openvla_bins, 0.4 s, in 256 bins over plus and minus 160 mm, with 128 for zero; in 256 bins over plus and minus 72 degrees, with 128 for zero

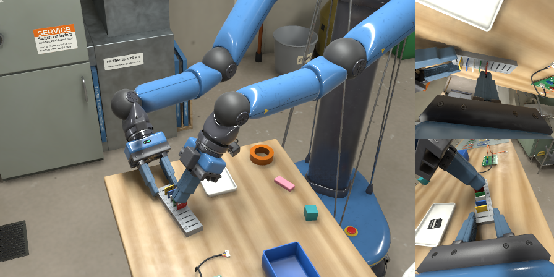R -101 110 1202, 43 86 -26, -86 31 -40, 39. L -58 125 1130, -49 82 29, 51 54 -67, 1. Camera 1707, 1 -78 -62

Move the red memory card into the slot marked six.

128 128 128 128 128 128 71 128 130 130 128 128 128 1
